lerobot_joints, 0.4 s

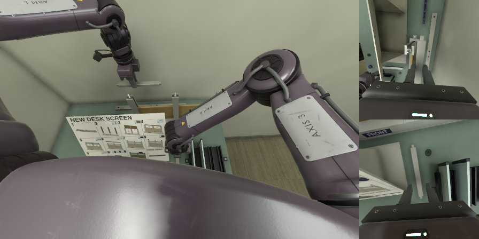R joints 89 -14 -134 100 -49 -19 -168, 313 62 87, 19 5 -98, 17 -99 -1, 36. L joints 114 50 -121 95 -77 14 56, 509 297 312, 0 0 -100, 97 24 0, 19. Torso joints 940. Base. Camera 121 16 773, 47 9 -88, 19 -98 0
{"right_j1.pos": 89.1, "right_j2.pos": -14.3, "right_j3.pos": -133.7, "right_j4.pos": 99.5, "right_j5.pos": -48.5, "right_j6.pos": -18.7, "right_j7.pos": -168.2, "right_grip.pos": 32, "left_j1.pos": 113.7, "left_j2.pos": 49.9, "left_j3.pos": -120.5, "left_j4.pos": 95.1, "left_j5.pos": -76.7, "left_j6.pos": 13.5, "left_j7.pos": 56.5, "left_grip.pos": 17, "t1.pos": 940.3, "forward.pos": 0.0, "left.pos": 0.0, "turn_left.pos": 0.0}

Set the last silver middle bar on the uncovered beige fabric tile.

{"right_j1.pos": 86.7, "right_j2.pos": -16.1, "right_j3.pos": -135.0, "right_j4.pos": 97.8, "right_j5.pos": -48.2, "right_j6.pos": -20.4, "right_j7.pos": -172.0, "right_grip.pos": 32, "left_j1.pos": 114.7, "left_j2.pos": 46.1, "left_j3.pos": -122.3, "left_j4.pos": 104.9, "left_j5.pos": -72.3, "left_j6.pos": 12.6, "left_j7.pos": 69.7, "left_grip.pos": 0, "t1.pos": 938.4, "forward.pos": 0.0, "left.pos": 0.0, "turn_left.pos": 0.0}
